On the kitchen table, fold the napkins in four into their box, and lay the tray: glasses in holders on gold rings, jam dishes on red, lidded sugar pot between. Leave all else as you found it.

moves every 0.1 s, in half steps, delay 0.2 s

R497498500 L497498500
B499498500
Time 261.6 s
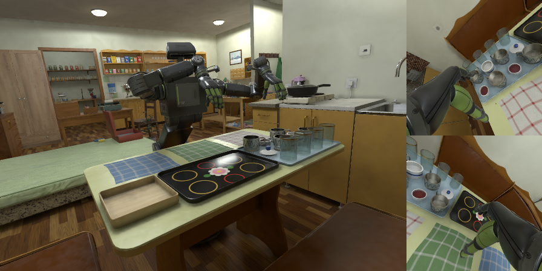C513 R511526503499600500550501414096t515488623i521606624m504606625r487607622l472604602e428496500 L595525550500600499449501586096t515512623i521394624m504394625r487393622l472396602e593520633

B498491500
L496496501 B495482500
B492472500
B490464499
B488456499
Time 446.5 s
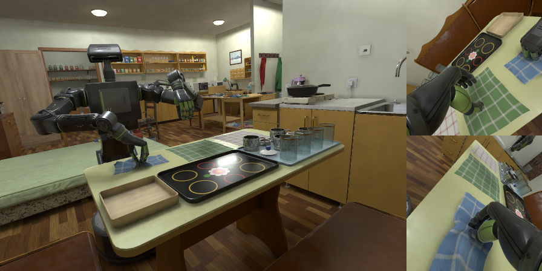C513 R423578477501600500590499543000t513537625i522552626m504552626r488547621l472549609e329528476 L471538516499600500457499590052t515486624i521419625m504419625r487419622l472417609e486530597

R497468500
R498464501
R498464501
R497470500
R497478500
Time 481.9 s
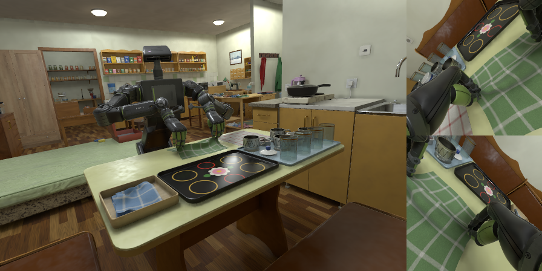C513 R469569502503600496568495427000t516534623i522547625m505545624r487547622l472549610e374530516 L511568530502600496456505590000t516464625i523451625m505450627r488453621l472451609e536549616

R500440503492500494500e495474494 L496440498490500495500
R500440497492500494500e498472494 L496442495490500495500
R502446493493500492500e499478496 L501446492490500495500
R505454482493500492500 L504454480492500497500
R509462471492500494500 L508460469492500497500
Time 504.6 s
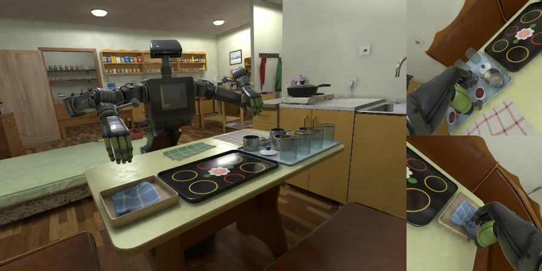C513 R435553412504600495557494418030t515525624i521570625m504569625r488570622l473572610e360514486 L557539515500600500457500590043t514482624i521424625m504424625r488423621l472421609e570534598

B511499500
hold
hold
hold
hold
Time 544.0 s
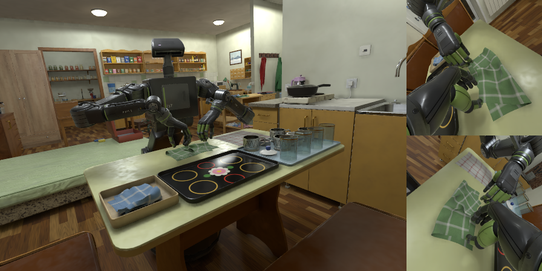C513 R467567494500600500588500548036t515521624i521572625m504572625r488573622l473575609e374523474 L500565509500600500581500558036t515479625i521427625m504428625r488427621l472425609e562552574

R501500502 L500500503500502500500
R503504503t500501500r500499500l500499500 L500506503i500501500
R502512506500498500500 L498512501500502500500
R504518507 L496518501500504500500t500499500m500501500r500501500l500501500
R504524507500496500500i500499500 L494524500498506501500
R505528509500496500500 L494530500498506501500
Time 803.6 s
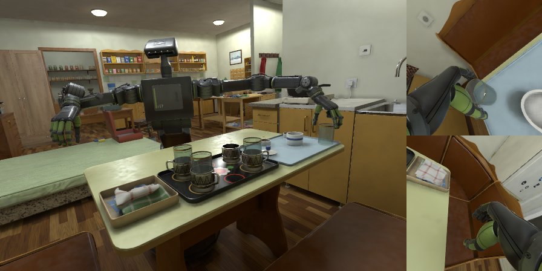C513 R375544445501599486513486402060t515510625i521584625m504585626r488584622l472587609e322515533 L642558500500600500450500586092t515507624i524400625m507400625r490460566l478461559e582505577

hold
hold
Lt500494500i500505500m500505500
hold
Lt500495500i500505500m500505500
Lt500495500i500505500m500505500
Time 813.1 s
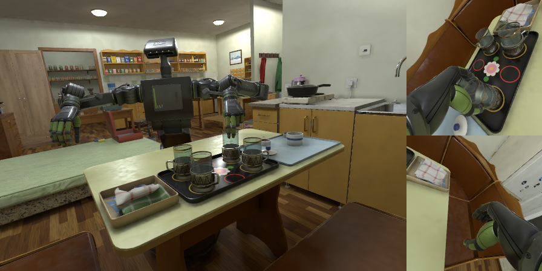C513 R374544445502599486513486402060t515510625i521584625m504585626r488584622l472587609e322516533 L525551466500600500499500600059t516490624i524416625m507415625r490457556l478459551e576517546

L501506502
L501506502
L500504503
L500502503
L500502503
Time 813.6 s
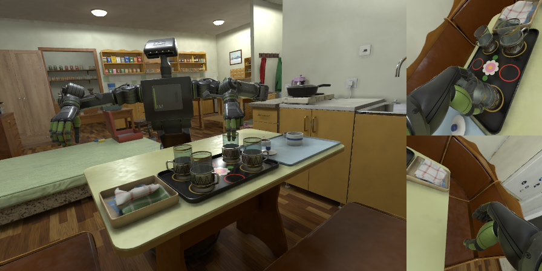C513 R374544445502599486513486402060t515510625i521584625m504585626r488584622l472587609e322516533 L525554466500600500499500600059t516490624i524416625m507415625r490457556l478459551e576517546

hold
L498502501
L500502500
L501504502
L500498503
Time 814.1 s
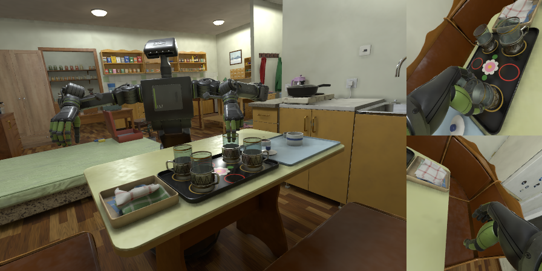C513 R374544445502599486513486402060t515510625i521584625m504585626r488584622l472587609e322516533 L525555466500600500499500600059t516490624i524416625m507415625r490457556l478459551e576518546

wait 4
Lt500476496
Lt500484499i499508500m500508499
Lt500496500i500502500m500502500
Lt500501500i500498500m500499500
Lt500503500i500496500m500496500
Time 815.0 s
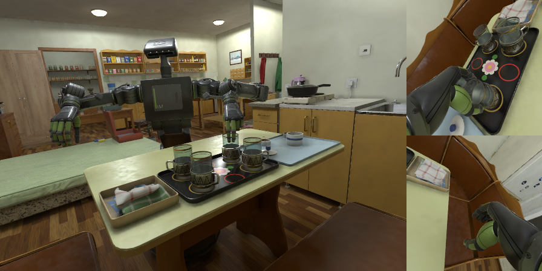C513 R374544445502599486513486402060t515510625i521584625m504585626r488584622l472587609e322516533 L525555466500600500499500600061t515491624i524415625m507414625r490457556l478459551e576518546

Lt500507500i500493500m500493500r500501501l500500501
Lt500516500i500486500m500485500r500502504l500501503
Lt500512500i500490500m500491500r500501503
Lt500506500r500501506l501502505
Lt500499500l501500504
L501494502r500500504
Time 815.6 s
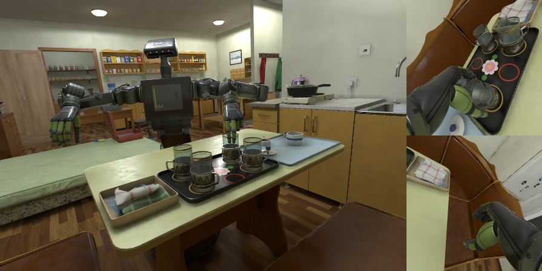C513 R374544445502599486513486402060t515510625i521584625m504585626r488584622l472587609e322516533 L525555466500600500499500600089t515506625i524402626m507401626r490459559l478460553e576518546

L501488502r500500502l500500502
L501482502r500500502
L500476503
L498470501r500500502l501500501
L498466501r500501501
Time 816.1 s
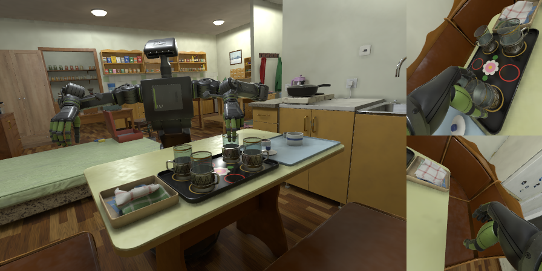C513 R374544445502599486513486402060t515510625i521584625m504585626r488584622l472587609e322516533 L525553466500600500499500600088t515505625i524402625m507401625r490459564l478460558e576517546

L501470502
L501474502
L500482503
L500490503
hold
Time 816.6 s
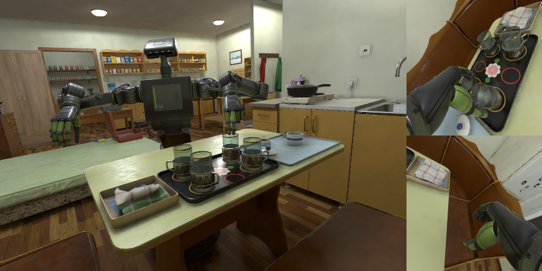C513 R374544445502599486513486402060t515510625i521584625m504585626r488584622l472587609e322516533 L525546466500600500499500600088t515505625i524401625m507401625r490460566l479460559e576516545

hold
L508498506
L516498515
L529498527t500495501i500503501m500503500
L541498538t500498500i500502500m500502500
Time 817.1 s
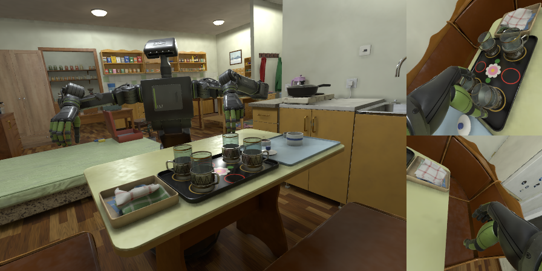C513 R374544445502599486513486402060t515510625i521584625m504585626r488584622l472587609e322516533 L525545466500600500499500600088t515505625i524401625m507401625r490460566l479460559e576515545

L554500546t500494501i500503500m500503500
L559502552500498500500t500500499
L559508555500496500500t500496500m500504500
L557514556500494500500t500500499i500502500m500502500
L557520556500492500500t500496500i500503500m500504500
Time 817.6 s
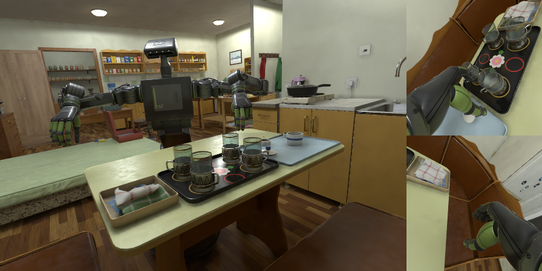C513 R374544445502599486513486402060t515510625i521584625m504585626r488584622l472587609e322516533 L537545476500600500498500600080t515500625i524405626m507405625r490460566l479460559e581511562

L557522556500492500500t499500500m500501500
L556522557500492500500t500495500i500502500m500504500
L555522556500492500500t500499500i500502500m500501500
L556522555500492500500t500495500i500502500m500503500e481468572
L556524555500492500500t500500499i500502500m500501500e479472569
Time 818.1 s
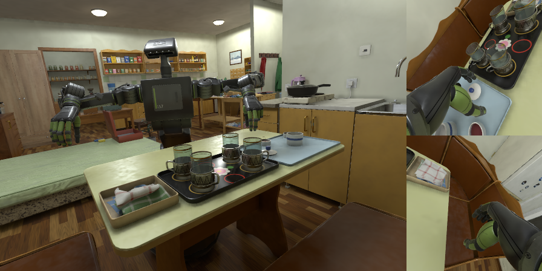C513 R374544445502599486513486402060t515510625i521584625m504585626r488584622l472587609e322516533 L552551492500600500492500600074t515497625i524408626m507409625r490460566l479460559e581500586

L555524553500492500500t500496500m500503500e476474558
L551526551500492500500t500501500i500502500m500501500
L544530544500494500500
L538532534502496499500
L527534522
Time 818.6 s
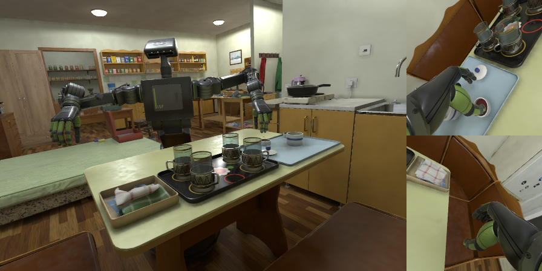C513 R374544445502599486513486402060t515510625i521584625m504585626r488584622l472587609e322516533 L567558506500600499484501599067t515493625i524411626m506412625r490460566l479460559e575492603

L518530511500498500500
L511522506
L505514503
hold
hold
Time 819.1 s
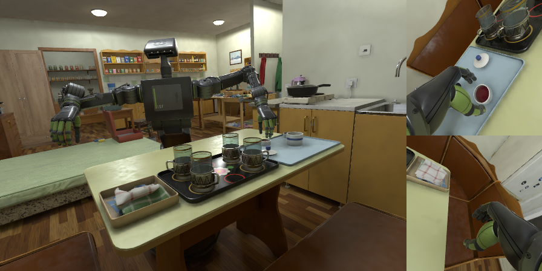C513 R375544445502599486513486402060t515510625i521584625m504585626r488584622l472587609e322516533 L573566512500600500482500598068t515495625i524412626m506412625r490460566l479460559e573490606

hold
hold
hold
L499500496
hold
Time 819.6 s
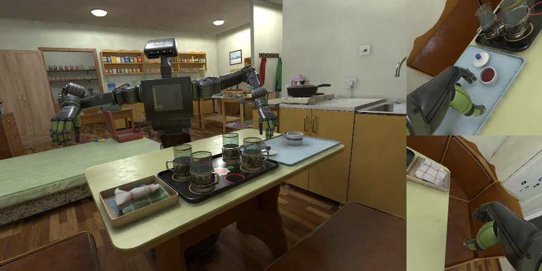C513 R375544445502599486513486402060t515510625i521584625m504585626r488584622l472587609e322516533 L574567512500600500482500598068t515495625i524412626m506412625r490460566l479460559e573490606

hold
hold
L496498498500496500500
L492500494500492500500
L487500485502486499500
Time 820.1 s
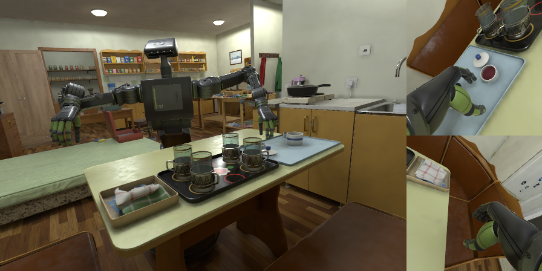C513 R375544445502599486513486402060t515510625i521584625m504585626r488584622l472587609e322516533 L574567511500600500482500598068t515495625i524412626m506412625r490460566l479460559e574490605

L483502478502480499500
L479502473500472500500
L476502470500468500500
L475502469499468498500
L475502469499468498500
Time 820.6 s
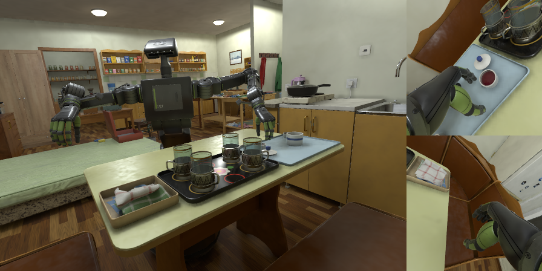C513 R374544445501599486513486402060t515510625i521584625m504585626r488584622l472587609e322516533 L570568507500600500467500594068t515495625i524412626m506412625r490460566l479460559e576494601

L478500472500470500500
L480500475502474499500
L485500483502482499500
L491500489500490500500
hold
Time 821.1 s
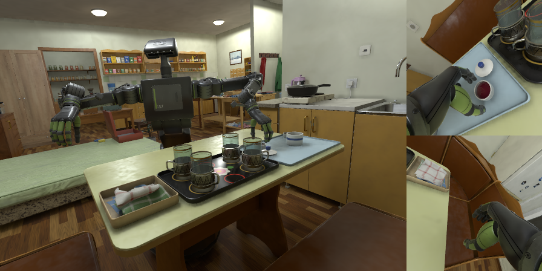C513 R374544445501599486513486402060t515510625i521584625m504585626r488584622l472587609e322516533 L564568499500600500442500581068t515495625i524412626m506412625r490460566l479460559e581502588

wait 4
L498500501
hold
hold
hold
L500502500
L500506500
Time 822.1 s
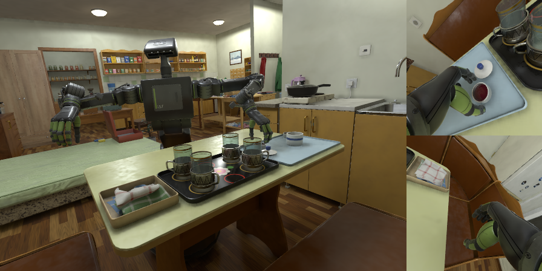C513 R374544445502599486513486402060t515510625i521584625m504585626r488584622l472587609e322516533 L563569498500600500438500579068t515495625i524412626m506412625r490460566l479460559e581503585

L498512501
L497518500
L499520498
L499518498
L498514501
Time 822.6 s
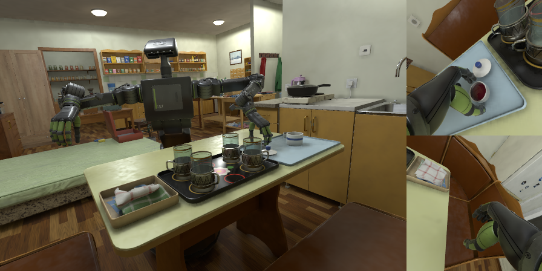C513 R374544445502599486513486402060t515510625i521584625m504585626r488584622l472587609e322516533 L563572498500600500438500579068t515495625i524412626m506412625r490460566l479460559e581503584

L498508501
hold
hold
Lt500496500i500504500m500505500
hold
Li500504500m500505500
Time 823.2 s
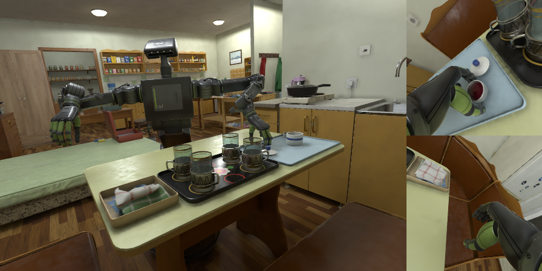C513 R374544445502599486513486402060t515510625i521584625m504585626r488584622l472587609e322516533 L563575498500600500438500579068t515495625i524412626m506412625r490460566l479460559e581504583

Lt500497500i500504500m500505500
Lt500497500i500504500m500505500
L500500500t500496500i500505500m500505500
Li500505500m500505500
Lt500501500i500505500m500500499
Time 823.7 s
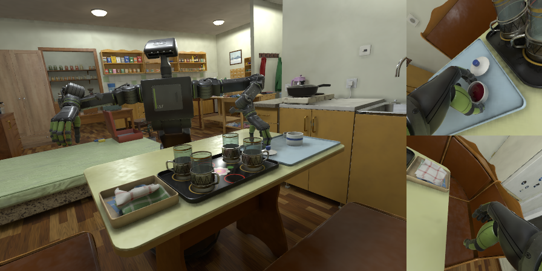C513 R374544445502599486513486402060t515510625i521584625m504585626r488584622l472587609e322516533 L563575498500600500438500579056t515490625i524418626m506419626r490460566l479460559e581504583

Lt500497499i500502499m500502499
Lt500489499i499503499m500505499r500499498l500500499
Lt501481498i499506499m500508499r500500497l500500497
Li499507499
Lt501481498i499509499m500510498r500500497l501500498
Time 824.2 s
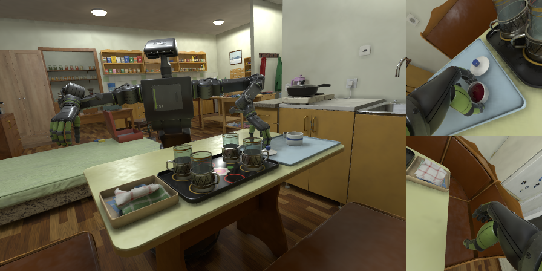C513 R374544445502599486513486402060t515510625i521584625m504585626r488584622l472587609e322516533 L563575498500600500438500579052t515489624i524421625m506422625r490460565l479460558e581504583

Li499510499r500500497l501499498
Ll501499498
Lr500500497l500500498
Ll500500498
hold
Lr500499498l500499498
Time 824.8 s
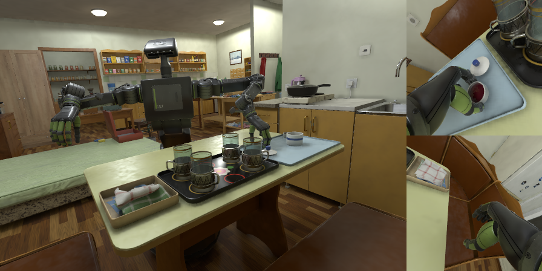C513 R374544445502599486513486402060t515510625i521584625m504585626r488584622l472587609e322516533 L563575498500600500438500579051t515488624i524422625m506422625r490460560l479460554e581504583

hold
L500496500
L500494500r500499499l500499499
L500490500
L498486501
L497480500r500499499
L499474498
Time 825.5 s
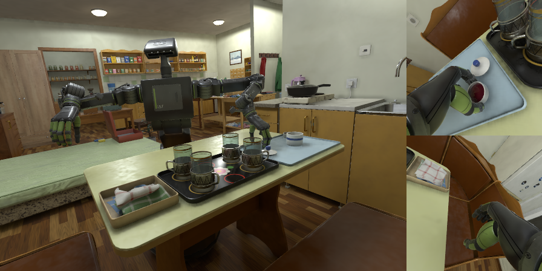C513 R375544445501599486513486402060t515510625i521584625m504585626r488584622l472587609e322516533 L563574498500600500438500579051t515488625i524422625m506422625r490459557l478458551e581504583

L499466496
L496462493
L492458491
L492454488
L491452487
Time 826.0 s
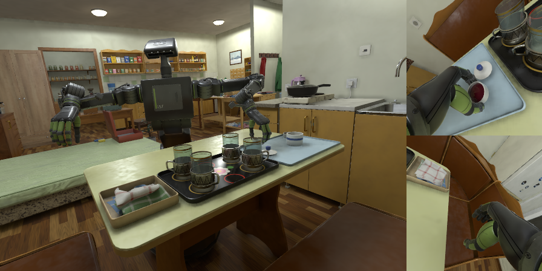C513 R374544445502599486513486402060t515510625i521584625m504585626r488584622l472587609e322516533 L562567497500600500438500579051t515488625i524422625m506422625r490458556l478458551e581503584

L490450482
L487452479
L486454475500502500500
L482462468
L481466463500504500500
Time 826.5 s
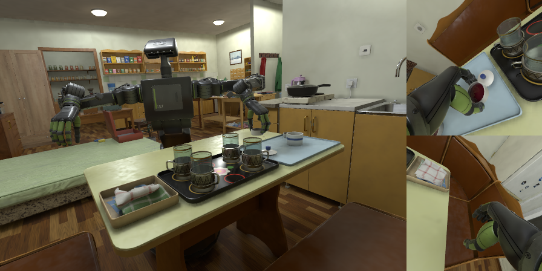C513 R374544445501599486513486402060t515510625i521584625m504585626r488584622l472587609e322516533 L560555493500600500438500579051t515488625i524422625m506422625r490458556l478458551e582505580

L479470458500506500500
L478474453500506500500
L474478449500506500500e494510436
L472480447500508500500e490504434
L472482447499508498500
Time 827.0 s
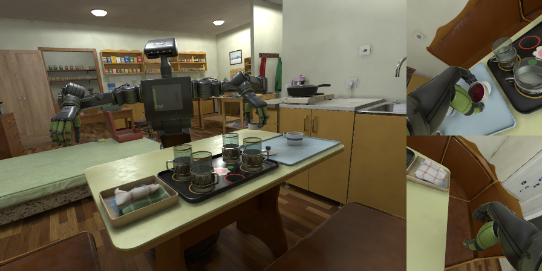C513 R374544445501599486513486402060t515510625i521584625m504585626r488584622l472587609e322516533 L555546482500600500442500581051t515488625i524422625m506422625r490458556l478458551e582508566

L474486449499508498500
L474488449498508501500
L474492449498506501500
L471496446499506498500
L470498444499508498500
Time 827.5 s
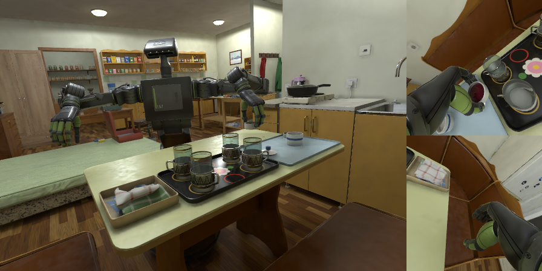C513 R374544445501599486513486402060t515510625i521584625m504585626r488584622l472587609e322516533 L547542468500600500448500585051t515488625i524422625m506422625r490458556l478458551e578510550

L471498446500508500500
L471498449498508501500
L471498449498508501500
L472496447499506498500
L471496446499506498500e468492451
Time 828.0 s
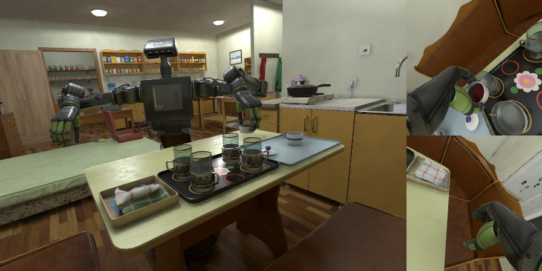C513 R374544445501599486513486402060t515510625i521584625m504585626r488584622l472587609e322516533 L539542451500600500454500589051t515488625i524422625m506422625r490458556l478458551e570512533

L471498446497508500500e469494458
L469498447498508501500
L471500449498506501500
L473504452500506500500
L475506453499506498500
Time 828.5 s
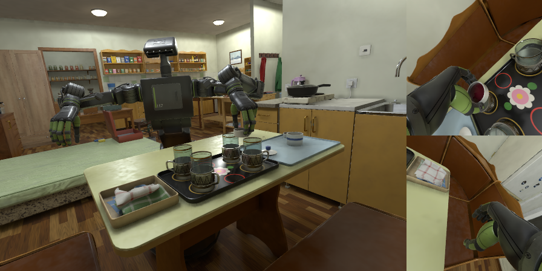C513 R374544445502599486513486402060t515510625i521584625m504585626r488584622l472587609e322514533 L532542437500600500460500592051t515488625i524422625m506422625r490458556l478458551e563512523

L476512457499504498500
L477518462497504500500
L481526469t500481497i500508499m499510497r499499500
L486534478
L488540486500500500500
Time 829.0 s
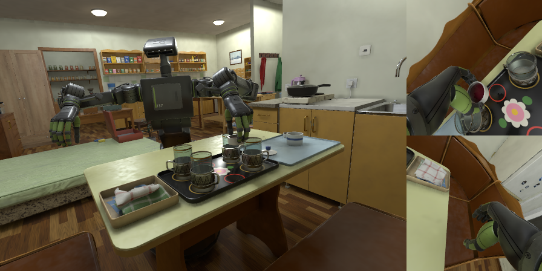C513 R374544445502599486513486402060t515510625i521584625m504585626r488584622l472587609e322515533 L524546423500600500464500593051t515488625i524422625m506422625r490458556l478458551e552514512

L491542489
L495544494
L499544498e498518501
L500540500e500512500
L501536502
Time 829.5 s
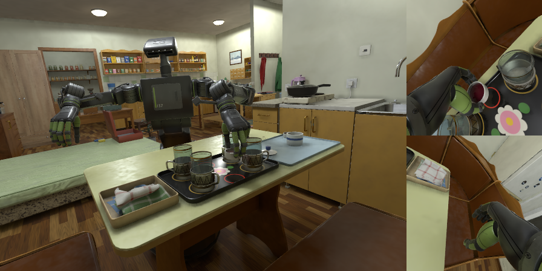C513 R374544445502599486513486402060t515510625i521584625m504585626r488584622l472587609e322515533 L522557420501600500465500594051t515488624i524422625m506423625r490457556l478458551e549518511

L501528502
L500524503
L500516503
L501508502
L501502502
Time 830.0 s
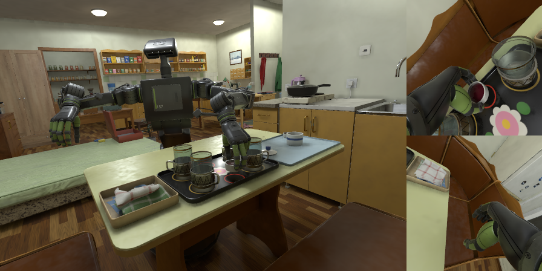C513 R374544445502599486513486402060t515510625i521584625m504585626r488584622l472587609e322516533 L522566420500600500465500594051t515488624i524422625m506423625r490457556l478458551e549521511

hold
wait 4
L501496504
hold
hold
hold
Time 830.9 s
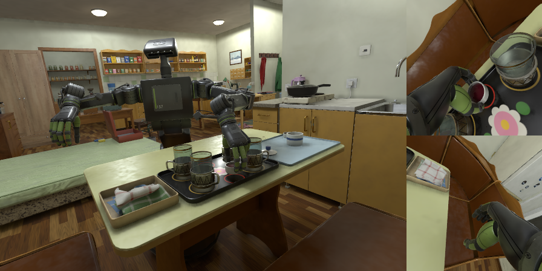C513 R374544445502599486513486402060t515510625i521584625m504585626r488584622l472587609e322516533 L522568420500600500465500594051t515488624i524422625m506423625r490457556l478458551e549522511

L501500502
L501504502
L501508502
L501508502
L501508502
L501508502
